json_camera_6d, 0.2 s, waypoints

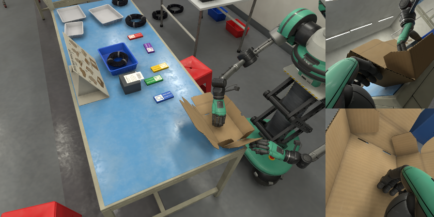R 324 66 1301, -2 65 76, 6 76 -65, 57, tips 12 11 124, 20 83 125, 4 82 125, -12 84 121, -27 86 109. L 482 205 1169, -71 18 68, 58 69 43, 62, tips 15 -8 124, 21 -84 125, 4 -86 125, -12 -86 122, -27 -88 109. Base. Camera 1794, 1 -65 -76
{"right": {"position": [0.324, 0.066, 1.301], "rotation": [0.998, -0.032, 0.051, 0.057, 0.758, -0.649], "gripper": 0.057, "thumb": [0.012, 0.011, 0.124], "index": [0.020, 0.083, 0.125], "middle": [0.004, 0.082, 0.125], "ring": [-0.012, 0.084, 0.121], "little": [-0.027, 0.086, 0.109]}, "left": {"position": [0.482, 0.205, 1.169], "rotation": [0.392, -0.702, 0.595, 0.584, 0.689, 0.428], "gripper": 0.062, "thumb": [0.015, -0.008, 0.124], "index": [0.021, -0.084, 0.125], "middle": [0.004, -0.086, 0.125], "ring": [-0.012, -0.086, 0.122], "little": [-0.027, -0.088, 0.109]}, "base": [0.000, 0.000, 0.000]}

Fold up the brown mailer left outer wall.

{"right": {"position": [0.327, 0.073, 1.314], "rotation": [0.998, -0.041, 0.045, 0.061, 0.759, -0.648], "gripper": 0.055, "thumb": [0.015, 0.012, 0.125], "index": [0.021, 0.081, 0.126], "middle": [0.004, 0.081, 0.125], "ring": [-0.013, 0.084, 0.122], "little": [-0.027, 0.086, 0.109]}, "left": {"position": [0.467, 0.174, 1.177], "rotation": [0.391, -0.701, 0.597, 0.694, 0.650, 0.309], "gripper": 0.063, "thumb": [0.015, -0.008, 0.124], "index": [0.021, -0.085, 0.125], "middle": [0.003, -0.086, 0.125], "ring": [-0.012, -0.086, 0.122], "little": [-0.027, -0.087, 0.109]}, "base": [0.000, 0.000, 0.000]}
